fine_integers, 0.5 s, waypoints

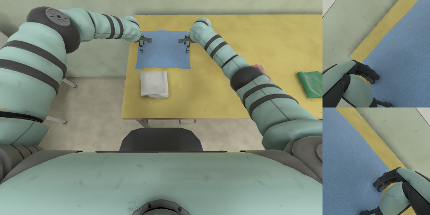R 692 -156 812, 2 0 -100, 100 0 2, 52, tips 12 7 104, 18 72 105, 3 71 105. L 694 117 813, 1 0 -100, -100 0 -1, 51, tips 13 -8 105, 18 -72 106, 3 -72 105. Base. Head 0 63. Camera 126 0 1323, 32 0 -95, 0 -100 0
69179,-15607,81249,22088,22126,209,5153,1227,723,10380,1765,7176,10541,307,7095,10520,69407,11703,81287,-22171,22154,-193,5138,1284,-795,10457,1789,-7185,10576,337,-7201,10524,0,0,0,-10,11004

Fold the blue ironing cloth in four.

69228,-15626,81050,22087,22123,226,4317,1236,1124,10461,1765,6676,10541,300,6672,10519,69505,11748,80905,-22143,22137,-239,3370,1260,-1277,10446,1789,-6885,10576,336,-6664,10525,16,8,2,-18,10986
